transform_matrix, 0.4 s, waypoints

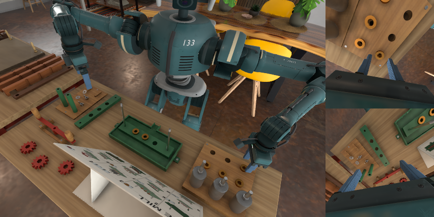R 309 -308 1028, 0 0 -100, 54 84 0, 110. L 311 403 865, 1 1 -100, -98 -19 -1, 44. Base. Camera 740 201 1475, -66 -24 -72, -38 92 5
right matrix: -0.839 0.544 -0.002 0.309 0.544 0.839 0.002 -0.308 0.002 0.000 -1.000 1.028; gripper: 0.110
left matrix: 0.188 -0.982 0.012 0.311 -0.982 -0.188 0.006 0.403 -0.004 -0.013 -1.000 0.865; gripper: 0.044
base: 0.000 0.000 0.000

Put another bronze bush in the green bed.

right matrix: -0.839 0.544 -0.002 0.309 0.544 0.839 0.002 -0.308 0.002 0.000 -1.000 1.027
left matrix: 0.180 -0.984 0.005 0.311 -0.984 -0.180 0.002 0.402 -0.001 -0.005 -1.000 0.834
